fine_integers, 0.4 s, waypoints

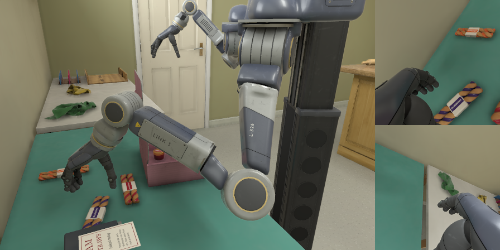R 383 -470 356, 0 0 -100, 100 0 0, 96, tips 15 -12 123, 21 106 124, 4 106 125, -13 107 122, -28 104 102. L 485 241 115, -5 -6 -100, -99 11 4, 76, tips 15 -1 124, 21 -92 125, 4 -92 126, -12 -93 122, -28 -94 107. Base. Camera 226 802 485, 4 -94 -35, -100 -4 0
38256,-46952,35621,-22199,-22197,4,9600,1496,-1204,12306,2111,10564,12424,396,10632,12533,-1254,10667,12163,-2814,10435,10223,48478,24105,11513,20486,-22770,230,7610,1499,-117,12443,2061,-9238,12504,371,-9215,12568,-1234,-9287,12188,-2787,-9427,10732,0,0,0

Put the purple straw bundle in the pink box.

38269,-46968,35605,-22190,-22191,2,9600,1492,-1200,12307,2113,10562,12425,393,10631,12533,-1256,10666,12164,-2815,10434,10224,50296,22946,7240,22988,-20515,1045,7713,1505,-54,12369,2058,-9242,12501,375,-9230,12569,-1229,-9214,12217,-2745,-9384,10761,5,-7,1
